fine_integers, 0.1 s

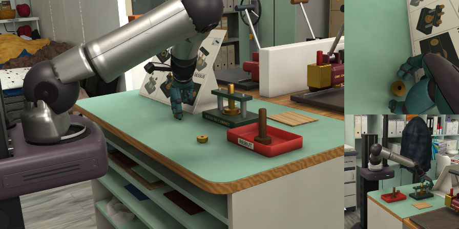R 485 308 18, 0 0 -100, 31 95 0, 47, tips 15 16 124, 23 78 125, 7 77 125, -10 40 66, -22 39 59. Camera -53 -908 382, 38 89 -27, 91 -41 -7
48499,30809,1823,-4858,-31007,-21,4651,1522,1596,12442,2341,7752,12532,660,7742,12496,-951,4008,6565,-2160,3925,5904

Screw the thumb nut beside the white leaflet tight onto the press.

48509,30804,1515,-4859,-31017,-27,4622,1512,1561,12442,2340,7748,12530,661,7747,12492,-952,4010,6579,-2148,3925,5908
